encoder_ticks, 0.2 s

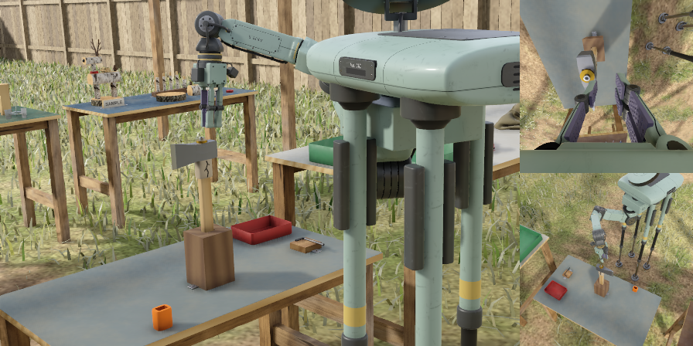R joints 19 120 -82 67 -57 106 132, 736 209 460, -9 10 -99, -97 -25 6, 30. Torso joints 618. Base. Camera -1097 818 784, 90 -37 -24, -39 -92 -4
2269,3411,1114,2808,1403,3251,3546,30,618,0,0,2048

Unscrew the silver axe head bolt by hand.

2205,3437,1046,2756,1354,3248,3658,30,618,0,0,2048
